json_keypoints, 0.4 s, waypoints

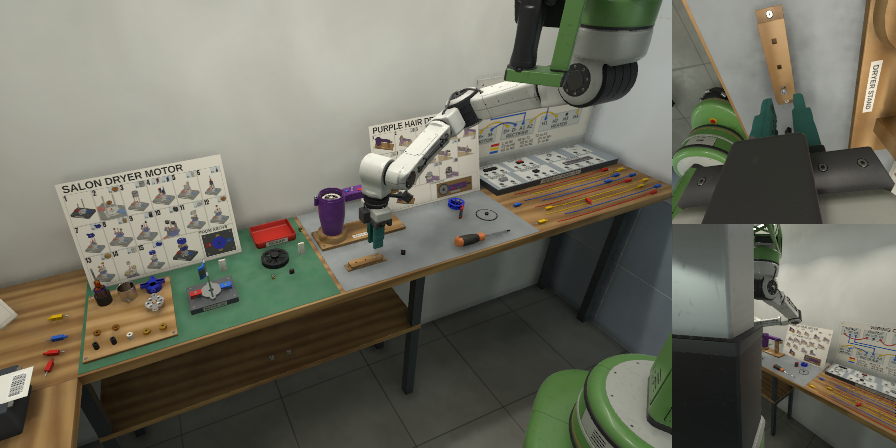R 750 155 71, 0 0 -100, 82 -57 0, 22. Base. Camera 290 1051 793, 46 -70 -55, -84 -53 -3
{"arm": {"points": [750.2, 154.9, 191.4, 732.7, 167.3, 71.5, 767.1, 143.4, 71.3]}, "base": [0.0, 0.0, 0.000]}

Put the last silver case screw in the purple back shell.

{"arm": {"points": [750.7, 155.3, 154.6, 733.4, 167.9, 34.6, 767.8, 144.1, 34.5]}}
